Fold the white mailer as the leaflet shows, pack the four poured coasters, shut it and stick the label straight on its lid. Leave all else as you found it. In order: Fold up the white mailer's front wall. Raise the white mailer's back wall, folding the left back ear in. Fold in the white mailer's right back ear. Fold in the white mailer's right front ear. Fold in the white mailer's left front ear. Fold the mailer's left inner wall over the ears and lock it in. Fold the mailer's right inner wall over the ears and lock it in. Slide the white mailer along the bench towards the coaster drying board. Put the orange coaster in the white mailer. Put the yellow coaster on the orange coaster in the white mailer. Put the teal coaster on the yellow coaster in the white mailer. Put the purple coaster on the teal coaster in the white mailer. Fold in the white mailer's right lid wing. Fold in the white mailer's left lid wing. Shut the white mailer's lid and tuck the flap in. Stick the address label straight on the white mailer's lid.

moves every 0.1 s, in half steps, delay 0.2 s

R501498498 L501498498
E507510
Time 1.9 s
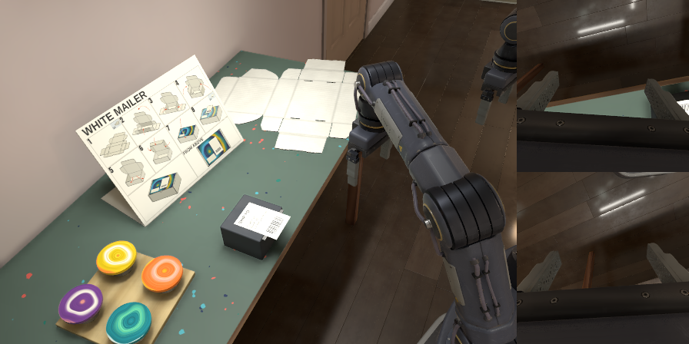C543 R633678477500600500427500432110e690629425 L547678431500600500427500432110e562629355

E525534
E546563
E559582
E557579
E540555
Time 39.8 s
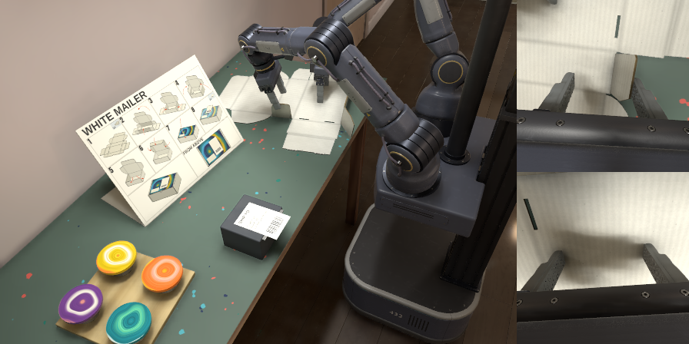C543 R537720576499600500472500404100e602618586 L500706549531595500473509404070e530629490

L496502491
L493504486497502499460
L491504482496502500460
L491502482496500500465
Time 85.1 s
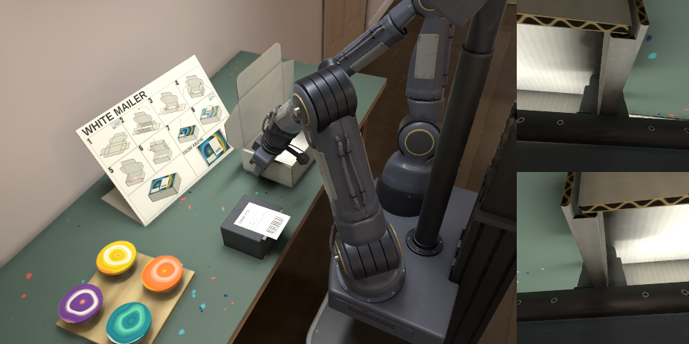C543 R511714524461588525446500416009e592609499 L479715474463590524446500416009e517610404

hold
hold
R502510499500500500495 L502510499500500500490 B500500500
R501518497 L501518497
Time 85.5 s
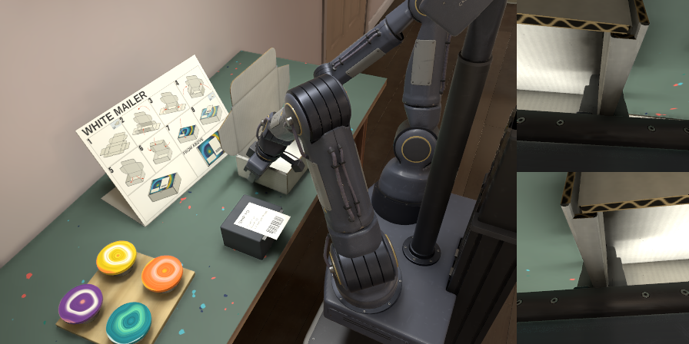C543 R509714520461588525446500416009e589609495 L476715469463590524446500416009e514610400

R499518498 L501520497
R502510499500500500540 L502512499500500500540
R502504499500500500540 L502504499500500500540
R501502497500500500540 L501502497501500502540
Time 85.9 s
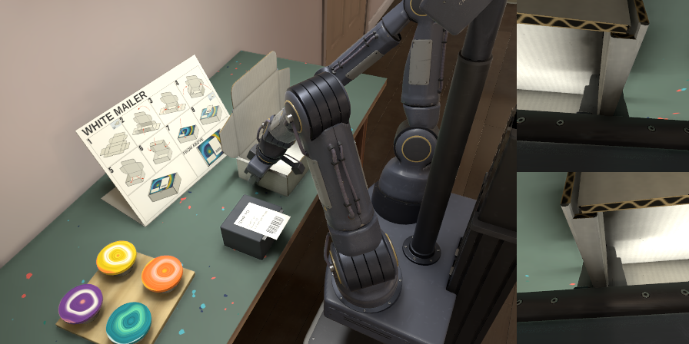C543 R509717520461588525446500416009e586610495 L476718469463590524446500416009e514610402

R499502498501500502540 L499502498501500502540
R500500500501500502527 L499500498502500504540
L499502498501500502540
L500504500501500502540
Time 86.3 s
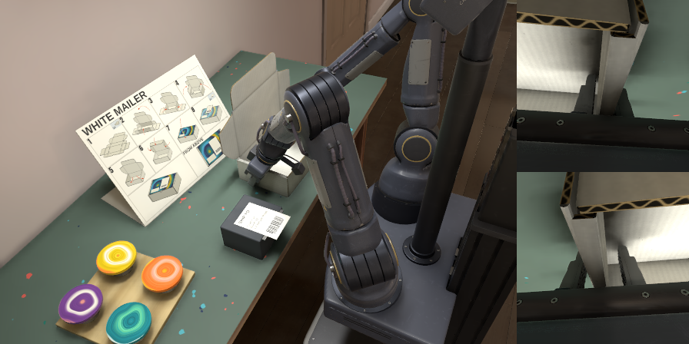C543 R509718520461589525446500416045e586610496 L477718469464590524446500416024e514611402

L500504500501500502540
L499504498501500502540
L499502498501500502540
L499502498501500502533
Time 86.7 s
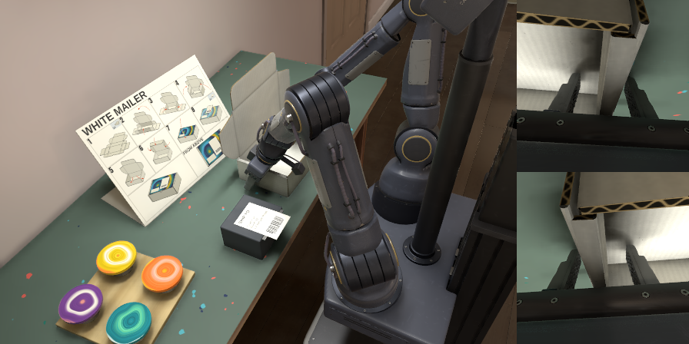C543 R509718520461589525446500416057e586610496 L477718470464590524446501416063e514611402

hold
hold
hold
hold
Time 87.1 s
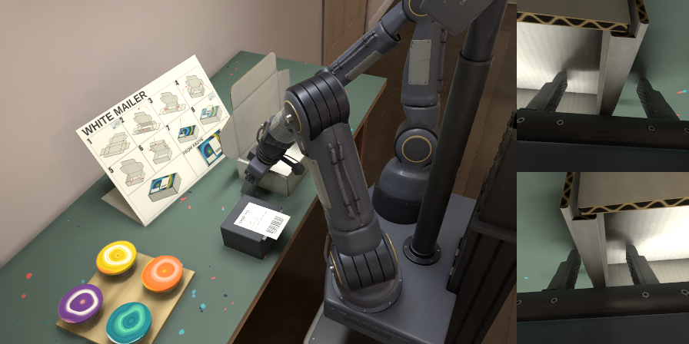C543 R509718520461589525446500416057e586610496 L476718469464590524446501416094e514611402

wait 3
R500494500 L501496497
R501456502 L501460497
R503412505501502502500 L499418498
R510398506496508500500 L497396490498504501500
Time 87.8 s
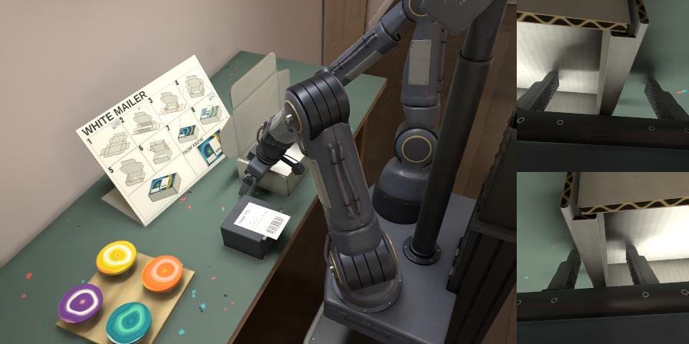C543 R509718520461589525446500416057e586610496 L476718469464590524446501416110e514611402

R514416511487514497500 L489406478495508498500
R517446516479522494500 L473434455489516492500
R520468519475528494500 L463460434486524489500
R520484519475530494500 L458484423485528487500
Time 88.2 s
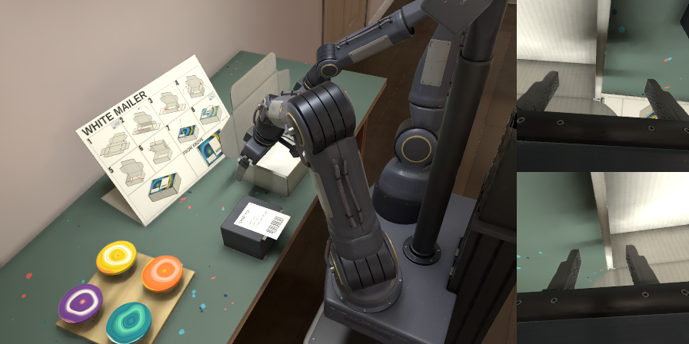C543 R510700522463590523441497419057e599609491 L475700467465591523444499417110e514608388

R521488521475530494500 L459496422484530486500
R521490521475530494500 L457500421482532486500
R523492520475528494500 L458500423482530486500
R522492518475528494500 L457500421483530488500
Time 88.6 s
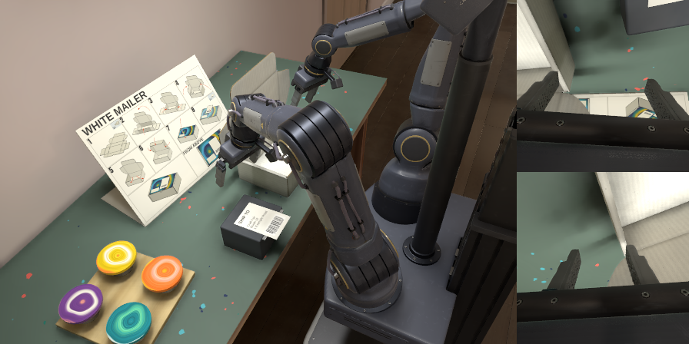C543 R515695526470595513425485435057e599609491 L467695452478596519428497430110e510608376

R520490519475530494500 L456500419483530488500
R518488518475530494500 L455502417482530486500
R515488517475530494500 L453502414482528486500
R511490517475530494500 L448504412486524489500
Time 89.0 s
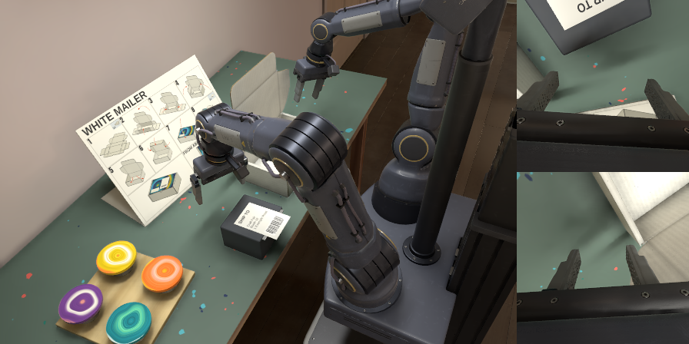C543 R519693530476597501413478456057e597609492 L457695436490599510415497448110e507609371

R508490516475530494500 L444506409490518494500
R504490513475528494500 L444510414494510496500
R503488512475530494500 L442512415
R499488512475530494500 L441514415498502501500
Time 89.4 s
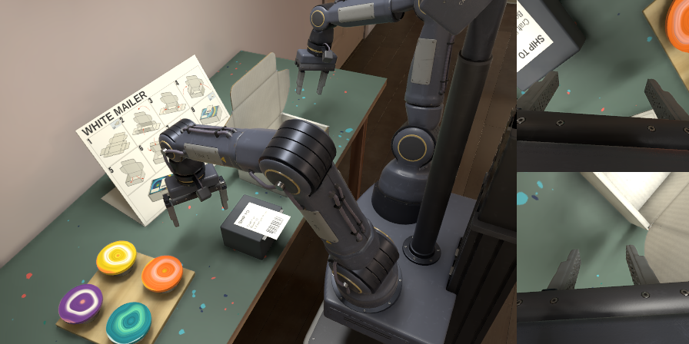C543 R521691534478597487405476481057e592610495 L446696418499600501407500464110e503611369

R496486511475530494500 L440514414
R496488511475528494500 L441516415
R494488510475528494500 L446514422
R492488511473530495500 L466508450
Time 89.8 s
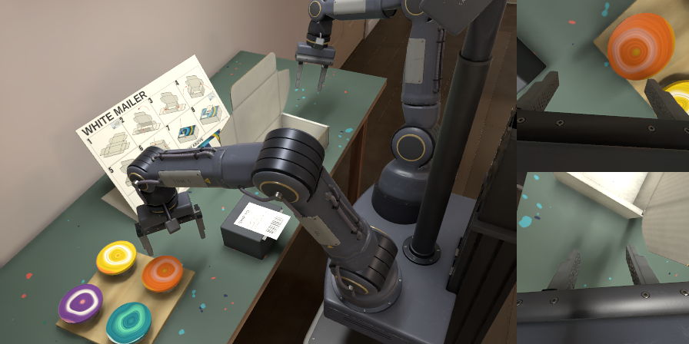C543 R521688537478594474402479507057e587611499 L433699399500600500406500466110e499613367

R491486509473530495500 L489502481
R494486510475530494500
R492486511475530494500
R492488511475530494500
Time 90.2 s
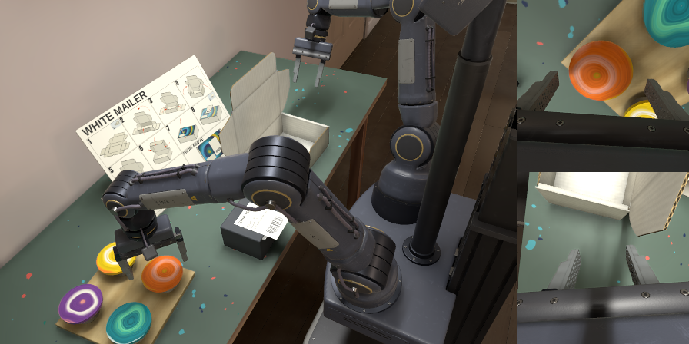C543 R519686539475589461406487531057e581613503 L425701389500600500406500466110e496615367

R492488511475528494500
R496492506485516496500
hold
hold
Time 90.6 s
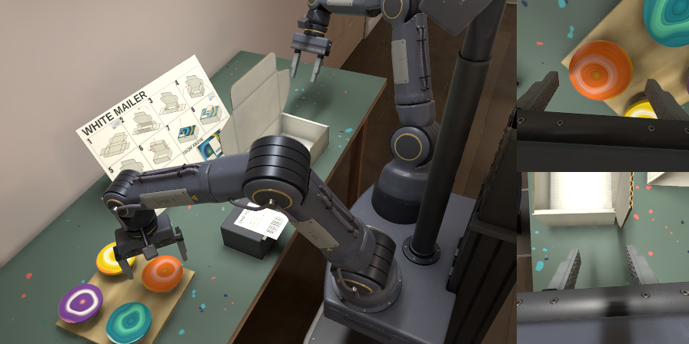C543 R517683542469582452414498552057e577615507 L426701389500600500406500466110e496615367

R501498497501500502500
hold
L502498499
hold
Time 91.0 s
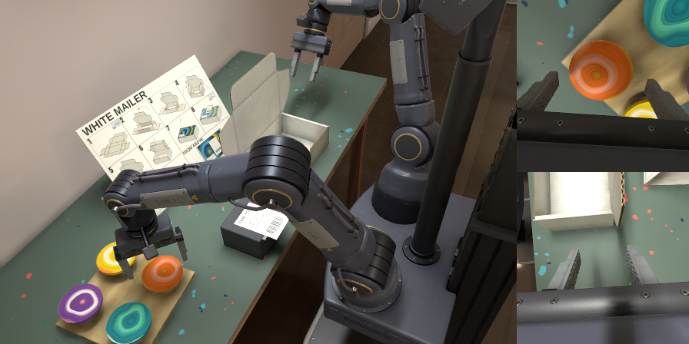C543 R517683542468581451416500554057e577616508 L426701389500600500406500466110e496615367

hold
L504520503500498500500
L506540508
L504544507
L501534502500500500479
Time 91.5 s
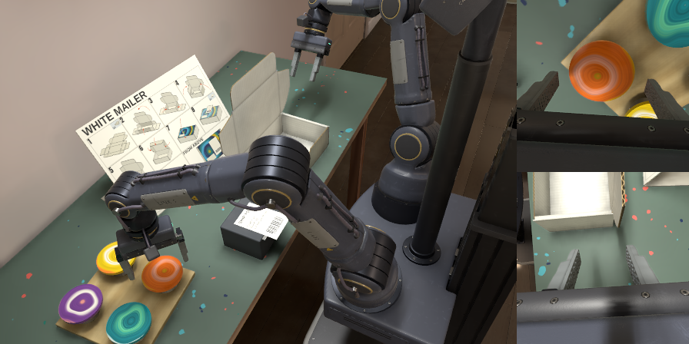C543 R517683542468581451416500554057e577616507 L426704389500600500406500465110e496615367

L502520499
R502498499 L504510498
L502502499
hold
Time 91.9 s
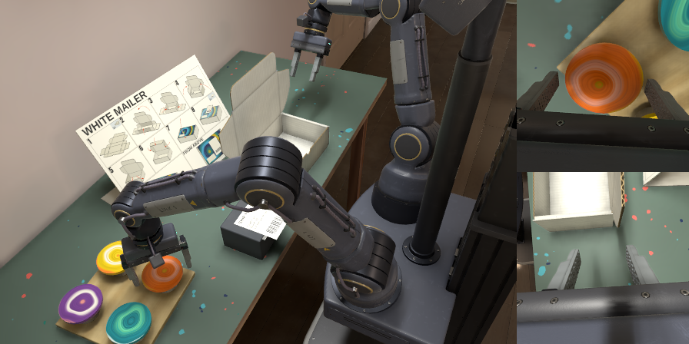C543 R517683542468581451416500554057e577616507 L426710390500600500406500465110e493616368

hold
hold
L502498499500500500496
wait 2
L504452503
L509412509
L529416537
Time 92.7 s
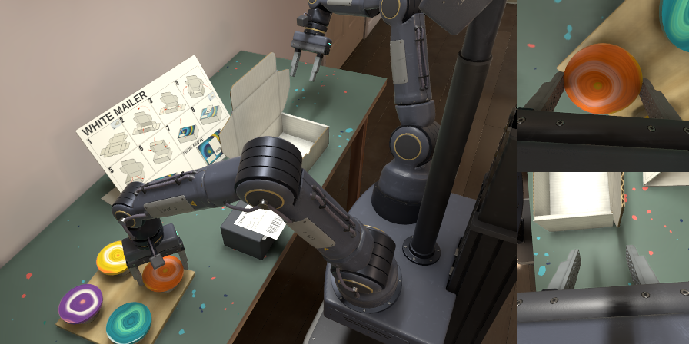C543 R517683542468581451416500554057e577616507 L426710390500600500406500465093e493616368

L548452566
L558478583
L563494587
L567500592
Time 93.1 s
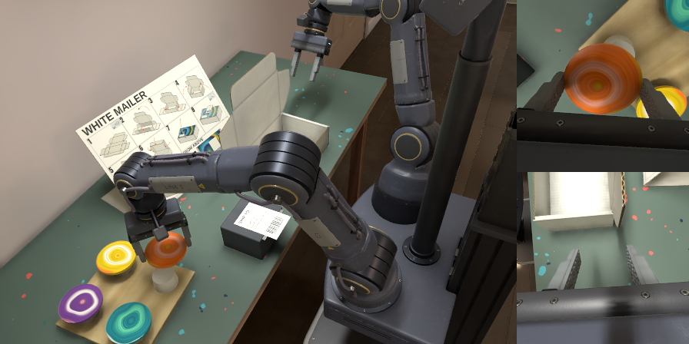C543 R517683542468581451416500554057e577616507 L432696398500600500406500465093e500613367

L566500590
L566500588
L566500588
L566500588
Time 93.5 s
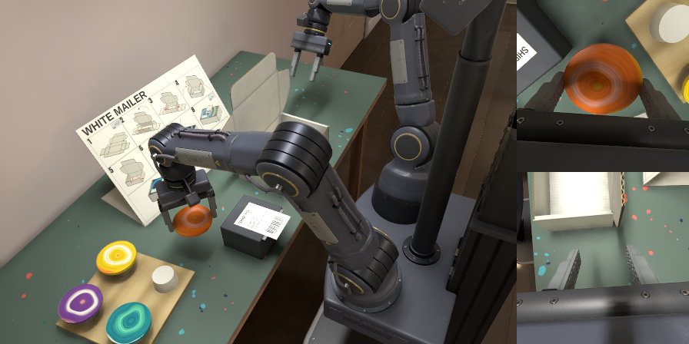C543 R517683542468581451416500554057e577616507 L445695417500600499406499465093e503611370

L567500587
L569502586
L570502584
L571502585
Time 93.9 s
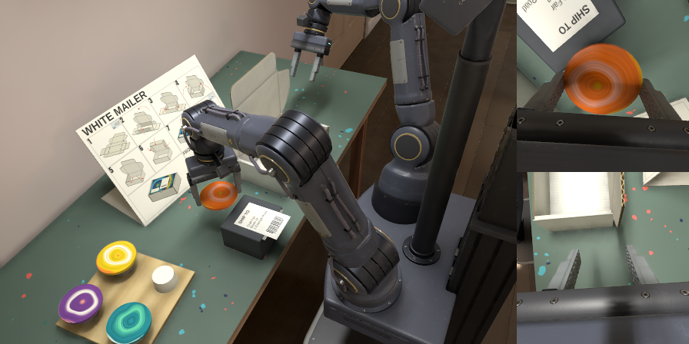C543 R517683542468581451416500554057e577616507 L459696436500600499406499465093e503611377

L567502583e508502556
L568502585
L570502584
L571502585
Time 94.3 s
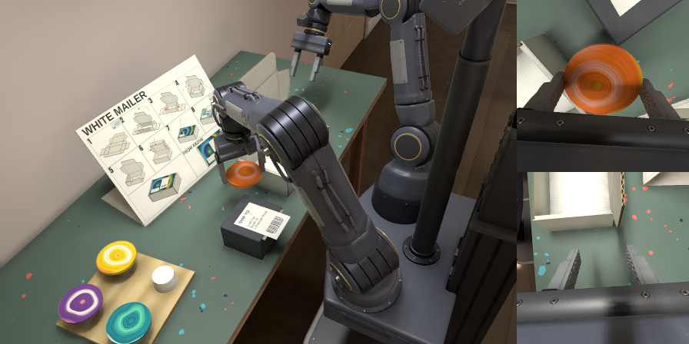C543 R517683542468581451416500554057e577616507 L474697455500600499406500465093e503611387

L571500585
L569500582
L564502576
L541502547
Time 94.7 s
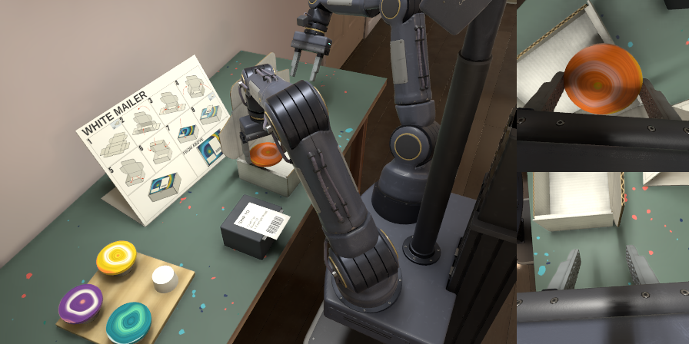C543 R517683542468581451416500554057e577616507 L489697474500600499406500465093e506613402

L514500515
hold
L500496496
hold
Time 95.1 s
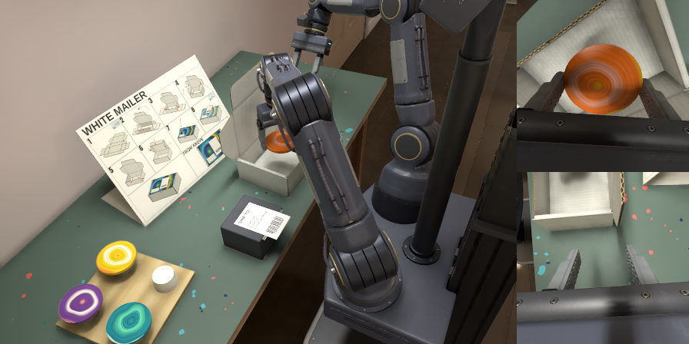C543 R517683542468581451416500554057e577616507 L498698484500600499406500465093e508616411

L501498497
hold
L498498496
hold
L500498496
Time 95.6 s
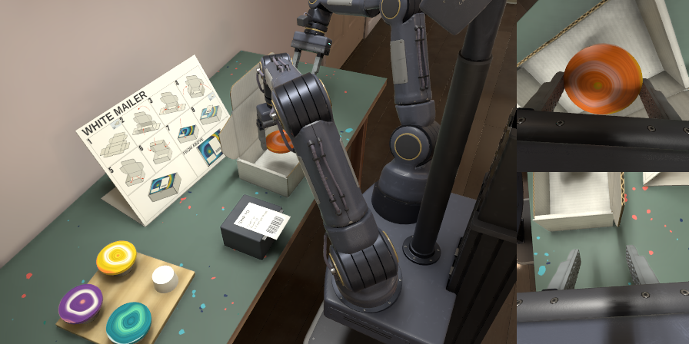C543 R517683542468581451416500554057e577616507 L498698484500600499406500465093e508615410

hold
hold
L501534497
L501570497
L501590497
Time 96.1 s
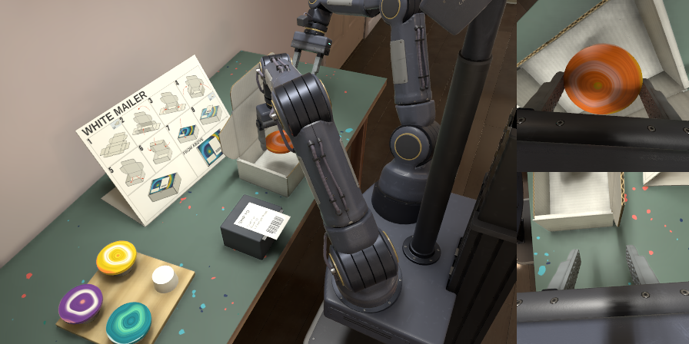C543 R517683542468581451416500554057e577616507 L498698484500600499406500465093e508615410

L501584497
L501558497
R501498497 L500534496
L501514497
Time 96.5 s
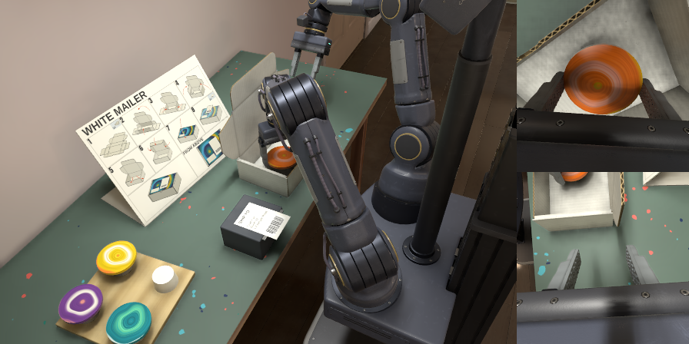C543 R517683542468581451416500554057e577616507 L498714484500600499406500465093e506619416

L501508497500500500518
hold
hold
hold
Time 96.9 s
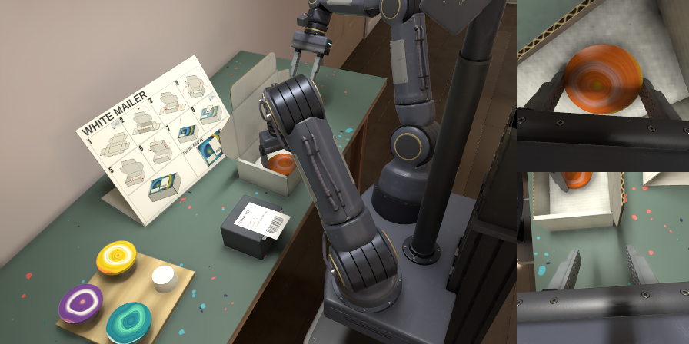C543 R517683542468581451416500554057e577616507 L498720484500600499406500465093e505620418

hold
hold
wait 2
L501452497
L500406496
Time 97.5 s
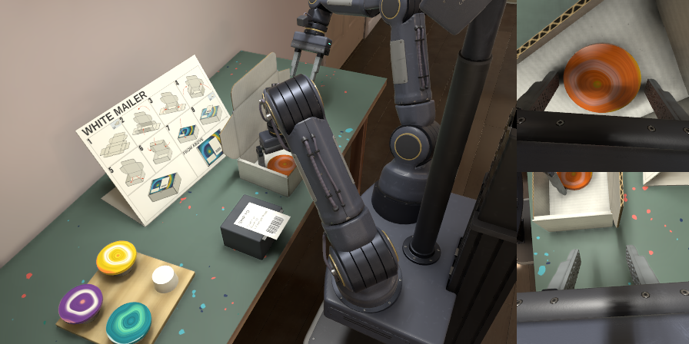C543 R517683542468581451416500554057e577616507 L498720484500600499406500465110e505620418

L495386485
L485402465
L469434437
L454464411
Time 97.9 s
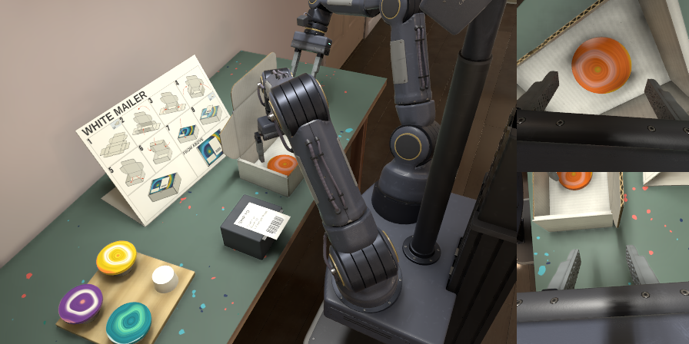C543 R517683542468581451416500554057e577616507 L497704483500600500406500465110e507616411

L449488400
L446496395
L450498398
L447498397
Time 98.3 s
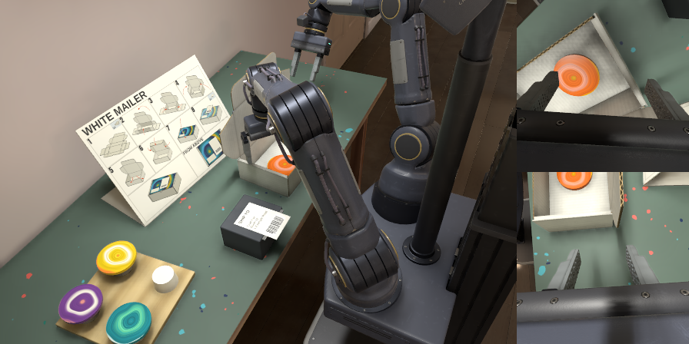C543 R517683542468581450416500554057e577616508 L489695466500600500406500465110e506611394

L446498395
L444500400
L433502408
L421504421
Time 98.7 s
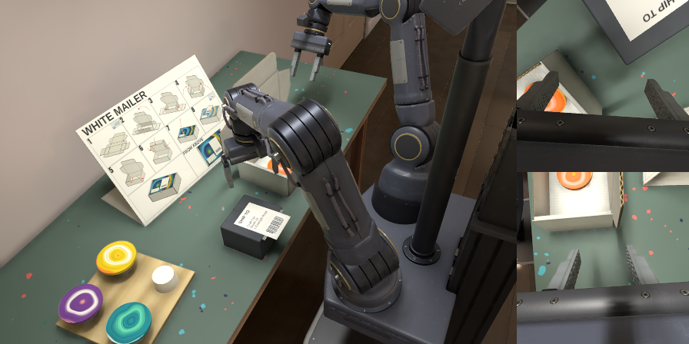C543 R517683542468581450416500554057e577616508 L478695445500600500406500465110e507609378

L408504436
L400506447
L397508455
L395508458
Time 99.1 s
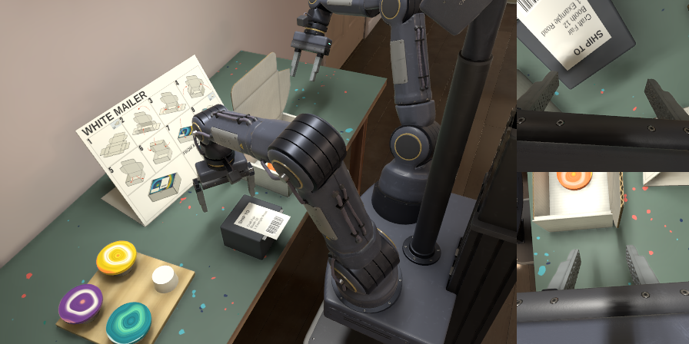C543 R517683542468581451416500554057e577616508 L461696428500600500406500465110e507610371

L397506459
L395508458
L397508459
L395508458
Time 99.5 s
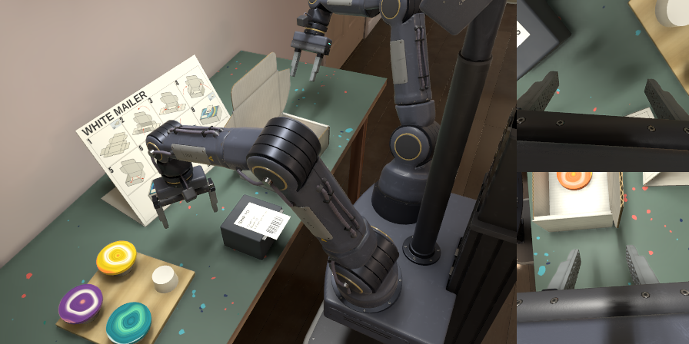C543 R517683542468581451416500554057e577616508 L438698419501600499406500465110e497613375

L395506458
L397506459
L397508459
L405508462
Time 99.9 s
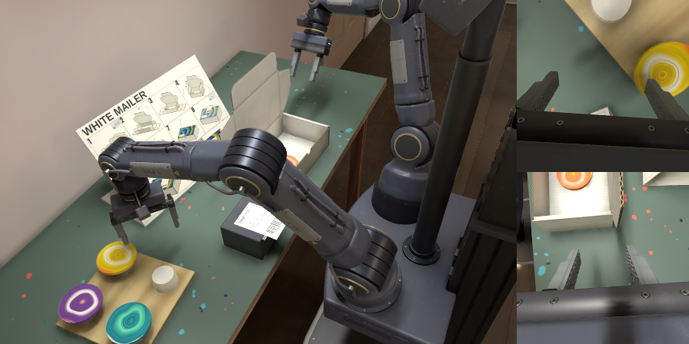C543 R517683542468581451416500554057e577616507 L416699410501600499406500465110e484621379

L438504473
hold
L500496500
hold
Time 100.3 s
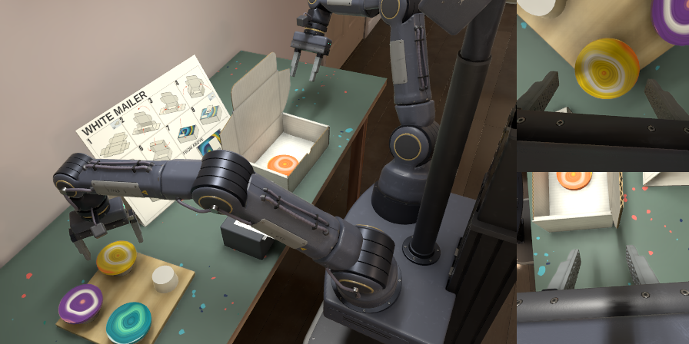C543 R517683542468581451416500554057e577616507 L397701403501600499406501465110e472633382

L500502500
L501516497
L503532496
L503536496
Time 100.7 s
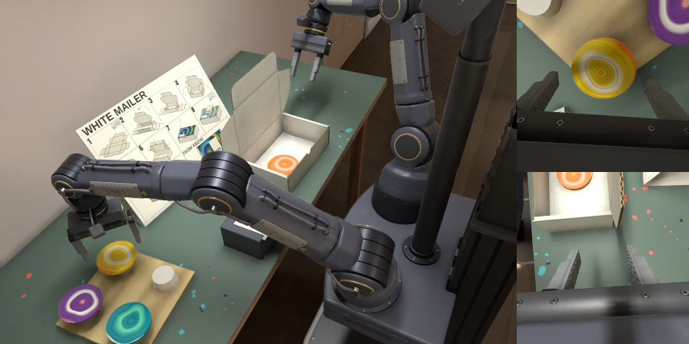C543 R517683542468581451416500554057e577616507 L397701403500600499406500465110e472633382

L501530497501500502478
L502520499
L502510499
L502502499
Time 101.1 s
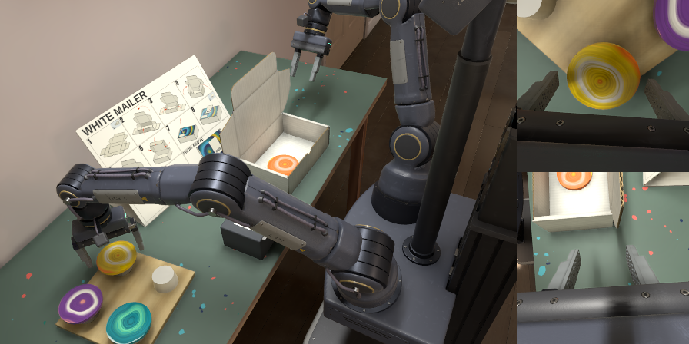C543 R517683542468581451416500554057e577616507 L397708402500600500406500465110e471634381

hold
hold
hold
L502498499500500500494
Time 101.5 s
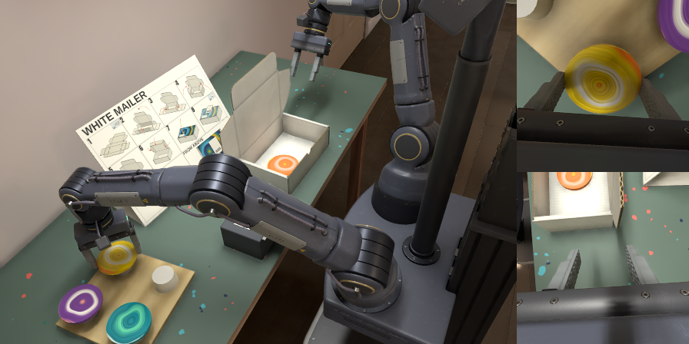C543 R517683542468581451416500554057e577616507 L397710402500600500406499465092e471634381

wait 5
L503498501
hold
hold
hold
L504454500
L513416505
L543418519
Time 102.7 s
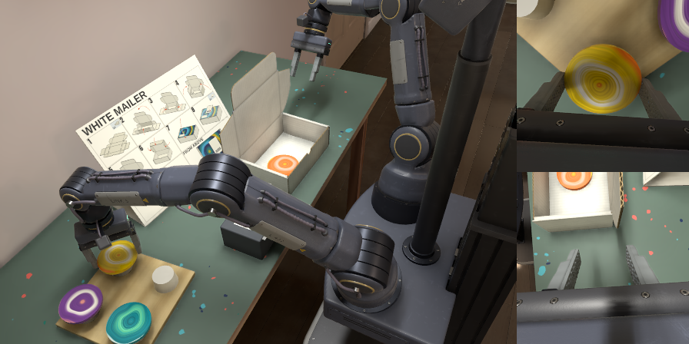C543 R517683542468581451416500554057e577616507 L397710403500600500406499465092e471634381

L573452535
L590476543
L595490545
L600498545
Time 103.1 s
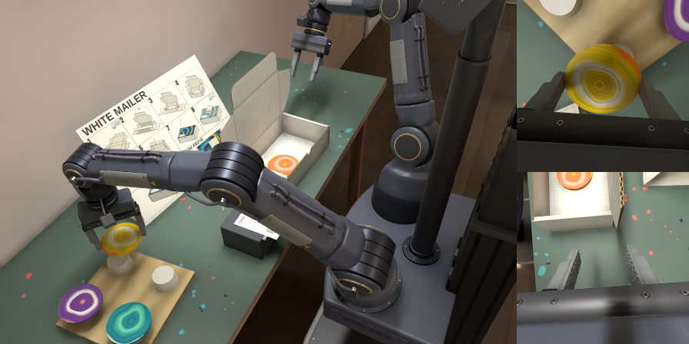C543 R517683542468581451416500554057e577616507 L405696407499600500406499465092e479626380

L600500545
L595500545
L595500545
L598498545
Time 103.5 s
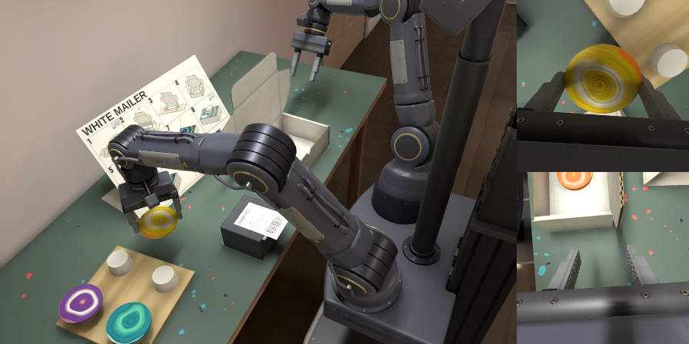C543 R517683542468581451416500554057e577616507 L425695416499600500406499465092e491617378

L595498545
L595498545
L598498545
L595498545
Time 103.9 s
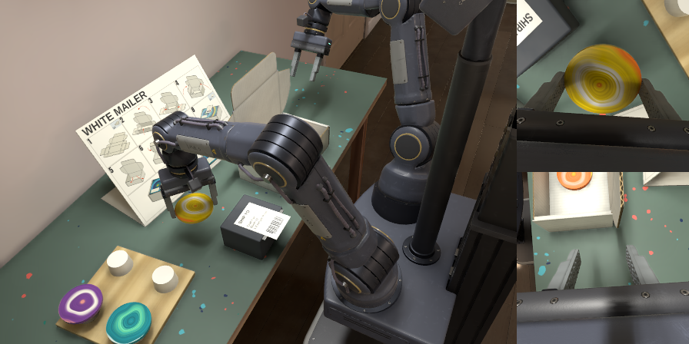C543 R517683542468581451416500554057e577616508 L446695426499600500406499465092e500612375

L597500548
L590500552
L583500560
L571502572e505498547
